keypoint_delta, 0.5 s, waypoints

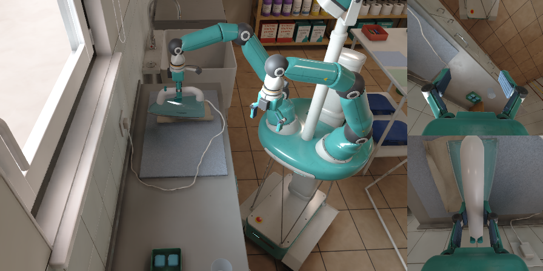R -107 890 1227, 1 100 -1, 4 -1 -100, 28. L 227 756 861, 0 100 0, 74 0 -67, 96. Camera 1080, 1 69 72, 100 -1 0

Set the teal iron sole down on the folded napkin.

R496529562501499473499500528 L501500500500500500500499500
